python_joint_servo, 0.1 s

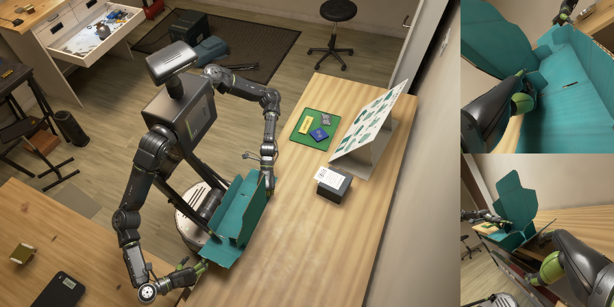R joints -12 53 23 63 126 -94 -45, 308 -458 896, -12 83 -54, 92 30 26, 65, tips 15 7 124, 23 86 125, 6 87 125, -10 40 66, -21 39 59. L joints 52 29 -82 101 55 -27 1, 420 -77 857, 12 -34 -93, -32 88 -36, 0, tips 27 -84 81, 27 -145 96, 4 -39 63, -10 -38 58, -22 -38 54. Torso joints 453. Base. Camera 751 -705 2138, -36 49 -79, 87 47 -11
right.servo_j([-0.205, 0.917, 0.408, 1.091, 2.203, -1.648, -0.785])
right.gripper.move(0.065)
right.move_thumb(0.015, 0.007, 0.124)
right.move_index(0.023, 0.086, 0.125)
right.move_middle(0.006, 0.087, 0.125)
right.move_ring(-0.010, 0.040, 0.066)
right.move_little(-0.021, 0.039, 0.059)
left.servo_j([0.908, 0.508, -1.434, 1.756, 0.960, -0.466, 0.019])
left.gripper.move(0.000)
left.move_thumb(0.027, -0.084, 0.081)
left.move_index(0.027, -0.145, 0.096)
left.move_middle(0.004, -0.039, 0.063)
left.move_ring(-0.010, -0.038, 0.058)
left.move_little(-0.022, -0.038, 0.054)
torso.move(0.453)
base.move(0.000, 0.000, 0.000)

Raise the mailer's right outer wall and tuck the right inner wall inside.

right.servo_j([-0.199, 0.916, 0.404, 1.085, 2.203, -1.650, -0.787])
left.servo_j([0.914, 0.492, -1.448, 1.726, 0.963, -0.501, 0.021])
left.move_thumb(0.028, -0.085, 0.080)
left.move_index(0.025, -0.137, 0.104)
